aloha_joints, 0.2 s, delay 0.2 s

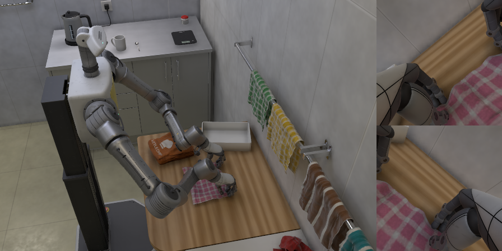R joints 36 59 -76 108 13 -51 80, 585 -270 17, -1 -1 -100, 100 8 -1, 13, tips 16 36 135, 25 64 136, 7 67 135, -11 64 132. L joints 42 12 -73 88 7 -79 80, 581 -85 16, -1 0 -100, -100 8 1, 13, tips 16 -36 134, 25 -63 136, 6 -67 135, -11 -65 131. Torso joints 814. Base. Camera 240 -1406 1400, 12 76 -63, 98 -18 -3
[0.735, 0.202, -1.280, 1.540, 0.120, -1.376, 1.397, 0.12, 0.016, -0.036, 0.134, 0.025, -0.063, 0.136, 0.006, -0.067, 0.135, -0.011, -0.065, 0.131, 0.637, 1.035, -1.331, 1.887, 0.225, -0.890, 1.404, 0.12, 0.016, 0.036, 0.135, 0.025, 0.064, 0.136, 0.007, 0.067, 0.135, -0.011, 0.064, 0.132, 0.814, 0.000, 0.000, 0.000]

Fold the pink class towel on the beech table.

[0.723, 0.201, -1.287, 1.543, 0.106, -1.376, 1.404, 0.02, 0.017, -0.040, 0.134, 0.025, -0.055, 0.135, 0.006, -0.059, 0.135, -0.011, -0.057, 0.131, 0.621, 1.035, -1.328, 1.891, 0.208, -0.889, 1.412, 0.00, 0.018, 0.044, 0.135, 0.025, 0.054, 0.135, 0.007, 0.059, 0.135, -0.011, 0.054, 0.132, 0.813, 0.000, 0.000, 0.000]
